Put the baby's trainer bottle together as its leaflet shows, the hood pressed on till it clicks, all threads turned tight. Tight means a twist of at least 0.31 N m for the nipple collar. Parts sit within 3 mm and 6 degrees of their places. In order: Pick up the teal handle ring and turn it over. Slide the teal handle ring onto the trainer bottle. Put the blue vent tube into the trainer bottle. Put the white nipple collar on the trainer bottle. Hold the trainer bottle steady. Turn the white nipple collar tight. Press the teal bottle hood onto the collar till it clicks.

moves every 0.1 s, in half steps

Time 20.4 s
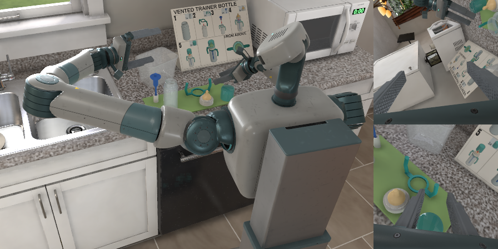C539 R543734616441564550555485583046e646747572 L477677583580506559479596519128e410653460

R496506504
R489514511
R476528521
R469536527500500502500
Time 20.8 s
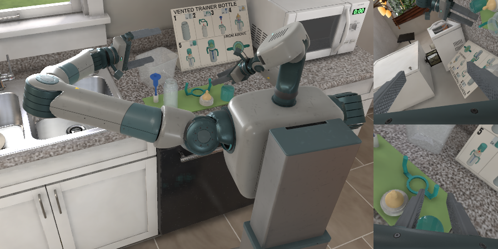C539 R540737618441564550554486583046e645747572 L477677583580506559479596519128e410653460

R463540532
R463540532
R469536527
R474528521
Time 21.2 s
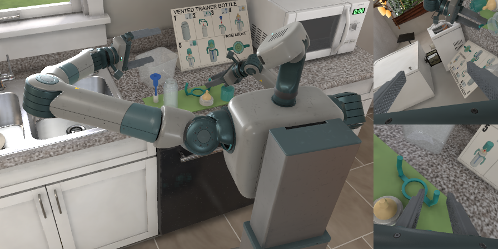C539 R534744624441563550555486583046e641750570 L477677583580506559479596519128e410653460

R485518514
R493508507
R498502502
hold
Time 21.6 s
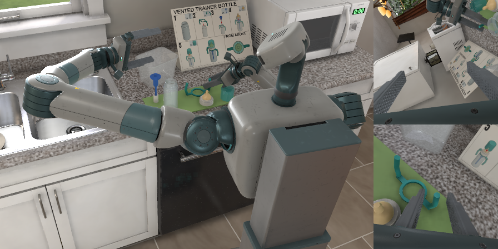C539 R533746625441563550555486583046e640750570 L477677583580506559479596519128e410653460

hold
R502498498500500500460
R502498498500500500460
R502498498500500500460
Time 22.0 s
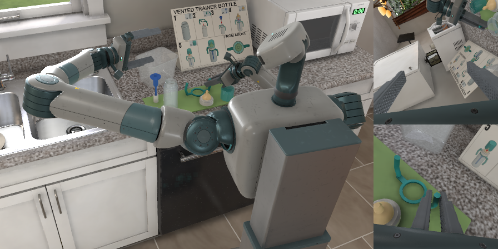C539 R533745625441563550555486582012e640750570 L477677583580506559479596519128e410653460

R502498500500500500484
hold
hold
hold
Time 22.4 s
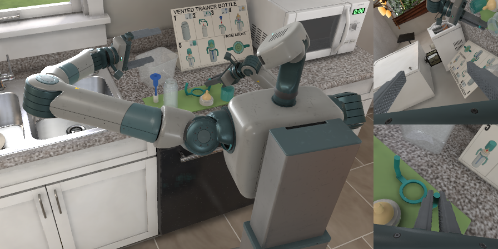C539 R533746625441563550555486583011e640750570 L477677583580506559479596519128e410653460

hold
R504488498 L504498500
R504474498 L506498501e503490510
R502446498498500502500 L510498503e506482516
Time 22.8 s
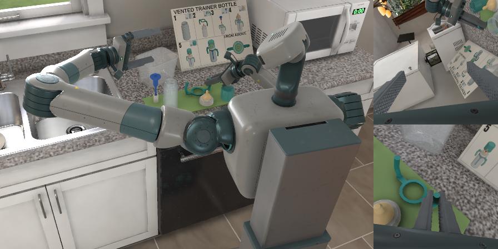C539 R533744625441563550555486583011e639750571 L477677583580506559479596519128e410653461

R500422496494498505500 L515498505500500500483e508478519
R495406488485496510500 L519498508e508476523
R490400479471494515500 L521500510500500500460e509478527
R482408466456490523500 L525500514500500500462
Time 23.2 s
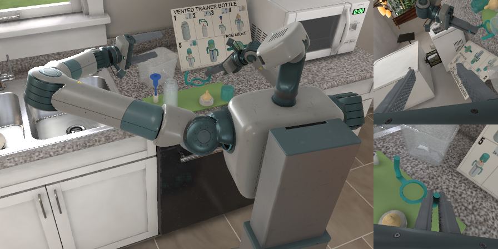C539 R531730623436564542554497584011e636743576 L479677584580506559479596519074e411649463

R477416456441488528500 L528500515500500502460
R472426446431486529500 L532500519
R472428445424486528500 L534500519
R470428441422486524500 L534500519
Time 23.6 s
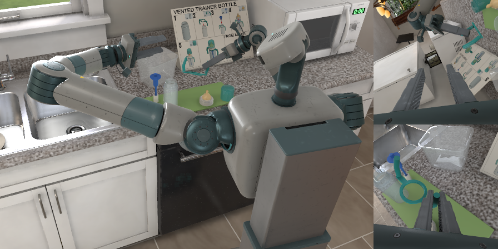C539 R527718616424564513545537581011e629738580 L484678588580507559478596519046e412647468

R472428441420484520500e433474513 L532500519
R474428438419482516500e429472511 L528500517
R474428440419482512500e443462516 L526500515
R478432442422482506500e460454520 L521500512
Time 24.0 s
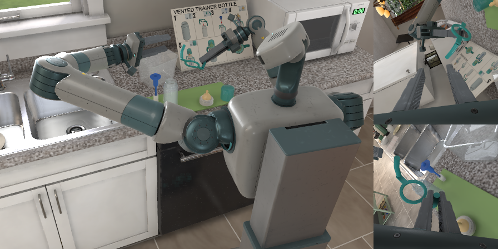C539 R522707606420555478534573559011e619733582 L488678591580507559478596519046e413646472

R481436450430482503500e464456518 L519498508
R488448459444484500500e467466511 L517498506
R491460471460488500500e479472510
R496476482476494500500e495484507 L508498501
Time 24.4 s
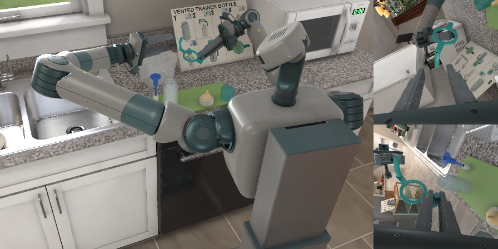C539 R519699600422545456529588537011e614727584 L490678592580506559478596519046e413646474

hold
hold
hold
hold
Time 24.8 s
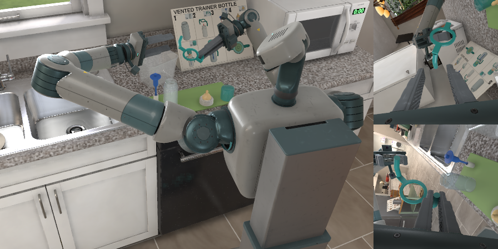C539 R519698600422543454529589534011e615726585 L490678592580506559478596519046e413646475

R502498498
hold
R504498498
hold
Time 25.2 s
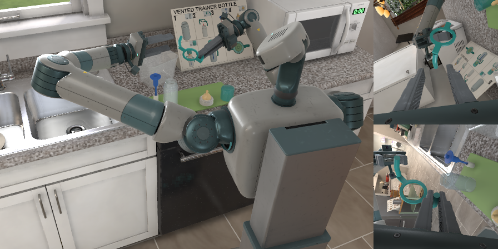C539 R519698600422543454529589534011e615726585 L490678592580506559478596519046e413646475

hold
L515498507
L528498515502498502500
L547500525
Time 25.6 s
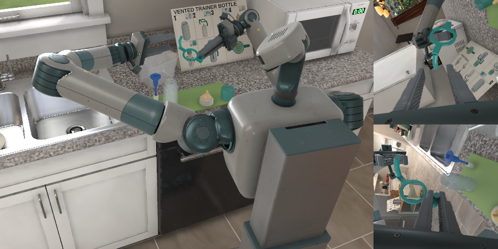C539 R519698599422543454529589534011e615726585 L493678594580506560478595520046e413646476

L558502534502498502500
L558502536
L551502531
L534500521
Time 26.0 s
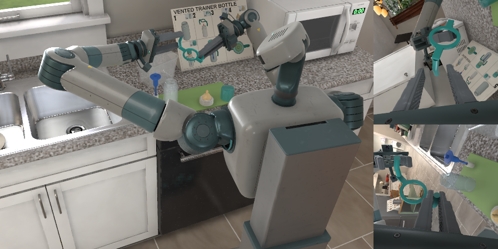C539 R519699600422543454529589534011e615726585 L501679600580507560477595520046e415646484

L521500510
hold
hold
hold
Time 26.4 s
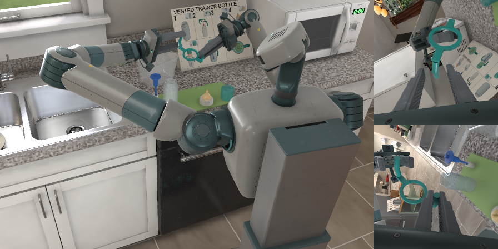C539 R519698599422543454529589534011e615726585 L502679601580506560477595520046e416647486

L504498500502500500460
L502498500502500500460
L502498498500500500463
hold
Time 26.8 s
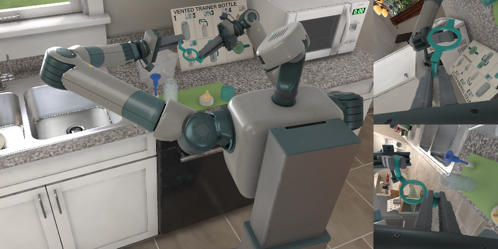C539 R519698600422543454529589534011e615726584 L502679601580506560477595521011e415647486

hold
hold
hold
hold
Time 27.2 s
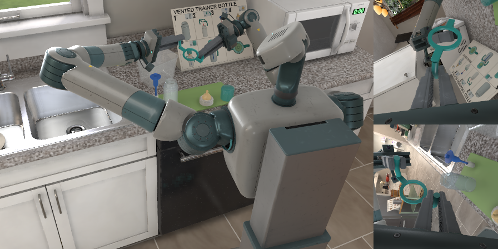C539 R519698599422543454529589534011e615726584 L502679601580506560477595521011e415647486

R504498500500500500535
hold
hold
hold
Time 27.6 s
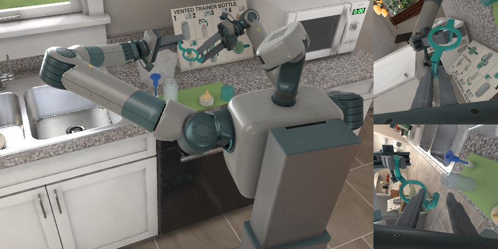C539 R519698600422543454529589534046e615726585 L502679601580506560477595520011e416647486

hold
hold
R508494501
R517490504 L502500498498498498500
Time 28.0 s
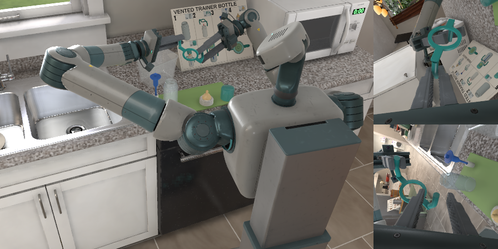C539 R520698600422543454529589534046e615726585 L502679601580506560477595520011e416647486

R531482513 L497506494485496495500
R546476521502500500500e536472516 L491514489471494489500
R559474526508500501500e556464520 L484526482448490481500
R567478525514498503509 L477536474429486473500
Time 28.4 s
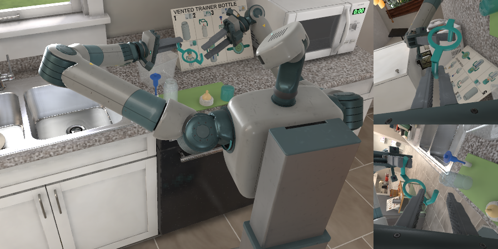C539 R526695603422544455529589536046e620723587 L500682599578512561484599502011e416644485

R568492517527498507500 L471544471414480468500e535416486
R565506506539496508510 L467548469408474465500e547404491
R562524494553496511500 L463550468406470465500e556398498
R557536486563494510512 L462550466406464463500e567394507
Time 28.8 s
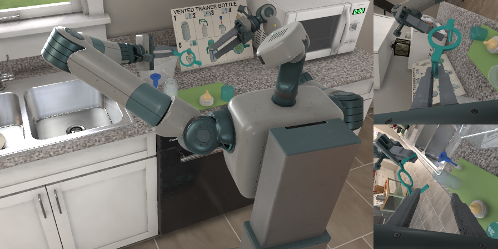C539 R536696605421549464524580555075e630723587 L495690594573528562506588453011e422630482

R556546482569492509500 L460550466408460463500e569402511
R556548478571490507500 L460552466410456465500e557424508
R556550478573488505500 L460552466412452465500e549440505
R554550478572486501500 L460552466412448465500e541452504
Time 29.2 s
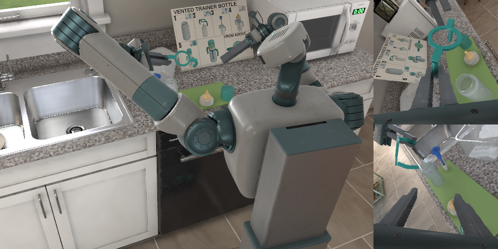C539 R545704602420557482518552583076e641730583 L488699589566545561537551422011e431617481

R554550478572486497500 L460552466414444464500e543454508
R554548478570486495500 L460550466418440466500e539460512
R550544479564486494500 L467552469429444471500e536468516
R544538481556488492500 L473552473441452478500e526478521
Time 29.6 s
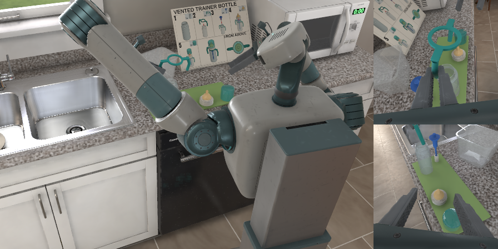C539 R553712599422563499512516598076e652735578 L482707584557559557567507426011e437610482

R533528487542490494500 L482546480460466484500e512494521
R523520490528492495500 L489538487477478490500e500506518
R514510495516494496500 Le495510513
L498510496496496498500
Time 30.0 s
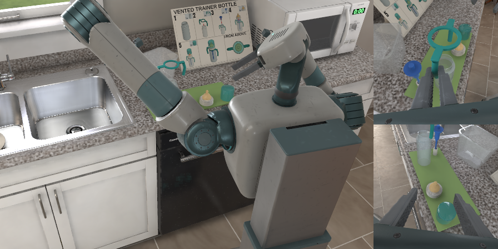C539 R557716597424565506508500600076e658737575 L480713582554564556575493435011e438610484

hold
hold
R502498498
hold
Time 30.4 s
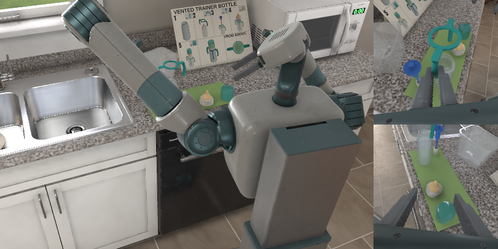C539 R557716597424565506508499600076e658737575 L480713582554564555575493435011e438610484

L502504498
L502514498
L502530496
L502550496500500502500e463548514
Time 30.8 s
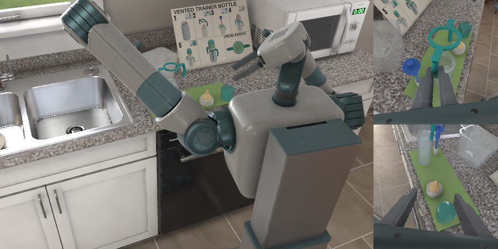C539 R557716597424565506508500600076e658737575 L480716582554564555575493435011e437612485

L500566496
L500574496
L500570496
L502562496
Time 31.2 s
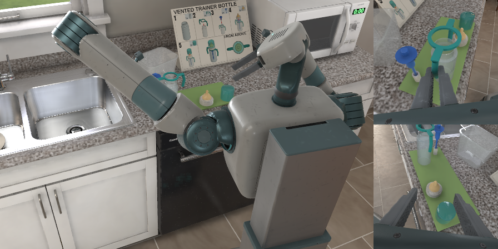C539 R557716597424565506508500600076e658737575 L479728582553564555575494435011e429622487

L502550496
L502540498
L502530498
L502522498
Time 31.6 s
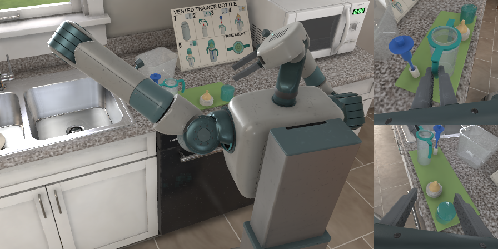C539 R557716597424565506508500600076e658737575 L480735582553564555575494435011e425629488

L502514498
hold
hold
hold
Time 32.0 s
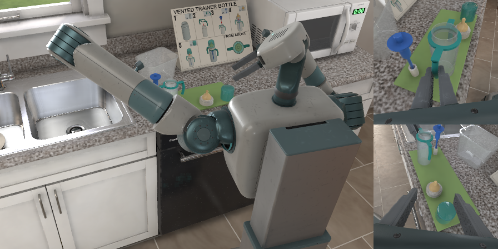C539 R557716597424565506508500600076e658737575 L480736582553564555575494435011e424631489

hold
hold
L502498498500500500523
hold
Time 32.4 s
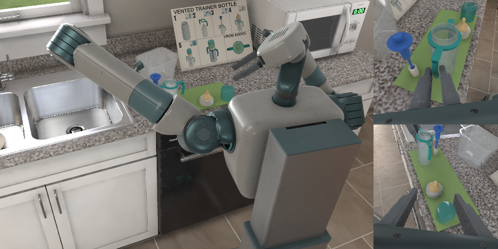C539 R557716597424565506508500600076e658737575 L480736582553564555575494435031e424631489

hold
hold
hold
hold
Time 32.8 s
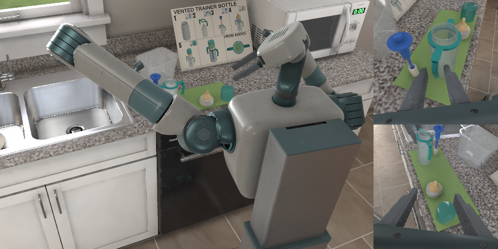C539 R557716597424565506508500600076e658737575 L480736582553564555575494435034e424631489

L495490490
L486476481
L477452468502502502500
L472428463506504501506e523440449
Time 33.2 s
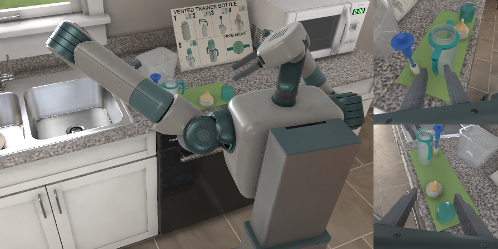C539 R557716597424565506508500600076e658737575 L477732579553564555575494434034e425628486

L472410479508506501500e528438455
L473404509512508499500e532446477
L471410551512508499500e536458516
L468422582512508499500e535474547
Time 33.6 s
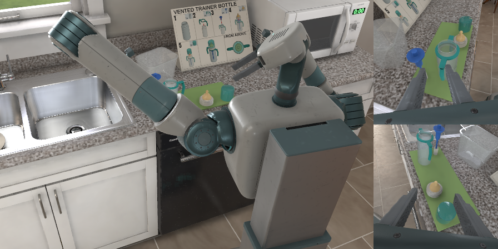C539 R557715597424565506508500600076e658737575 L472717581556560557573498431040e429618480

L472440585510506499500e526490556
L479458568e517500549
L488476541504502498500
hold
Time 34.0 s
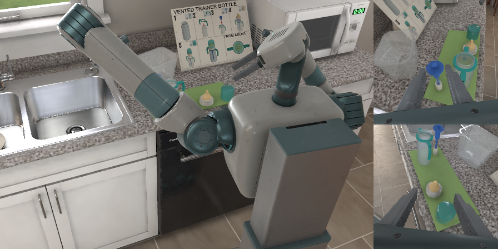C539 R557716597424565506508500600076e658737575 L468711592558558557571500429040e433616487

L498494504502500500500
hold
hold
hold
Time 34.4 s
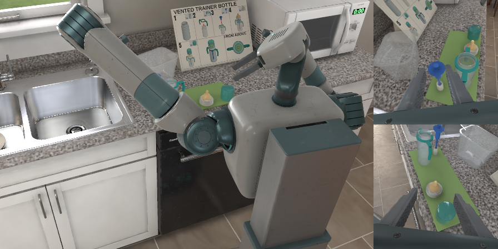C539 R557716597424565506508500600076e658737575 L468711592558558558571500429040e433617488

hold
L511504507
L520514516
L533528527
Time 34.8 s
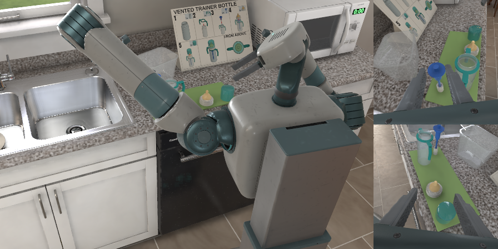C539 R557715597424565506508500600076e658737575 L470712594558558558571500429040e433618489

L540536536500502500500
L540534534
L531528529
L522518518
